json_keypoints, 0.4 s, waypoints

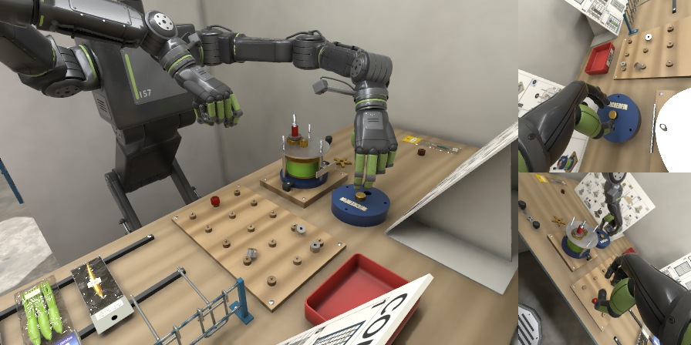R 384 -7 173, -1 0 -100, 91 42 0, 13, tips 18 27 106, 18 67 108, 6 43 74, -10 40 66, -22 39 60. L 643 156 77, -1 1 -100, -64 77 1, 32, tips 15 -24 124, 24 -70 125, 6 -70 125, -10 -40 66, -21 -39 60. Base. Camera 920 -343 408, -67 55 -49, 66 75 -7
{"right": {"points": [385.0, -7.9, 293.3, 369.0, -14.4, 173.4, 399.3, -0.3, 173.3], "thumb": [17.7, 26.8, 106.4], "index": [17.5, 67.2, 108.1], "middle": [6.4, 43.4, 74.0], "ring": [-10.0, 40.3, 66.1], "little": [-21.6, 38.7, 59.7]}, "left": {"points": [644.4, 155.3, 197.1, 626.7, 175.7, 77.4, 660.0, 136.1, 76.9], "thumb": [14.9, -23.6, 124.1], "index": [23.6, -70.3, 125.3], "middle": [6.3, -70.3, 125.2], "ring": [-9.9, -40.4, 65.9], "little": [-21.1, -38.8, 59.8]}, "base": [0.0, 0.0, 0.000]}

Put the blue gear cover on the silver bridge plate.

{"right": {"points": [385.0, -7.7, 293.5, 368.9, -14.2, 173.5, 399.3, -0.1, 173.4], "thumb": [17.6, 26.1, 106.5], "index": [17.2, 67.7, 108.0], "middle": [6.4, 43.7, 73.6], "ring": [-10.0, 40.2, 65.8], "little": [-21.2, 38.8, 59.0]}, "left": {"points": [649.5, 154.5, 162.1, 632.5, 175.1, 42.3, 665.8, 135.5, 41.9], "thumb": [15.1, -23.4, 124.1], "middle": [6.3, -70.3, 125.1], "ring": [-9.9, -40.5, 65.4], "little": [-20.8, -38.7, 59.8]}, "base": [0.0, 0.2, 0.000]}
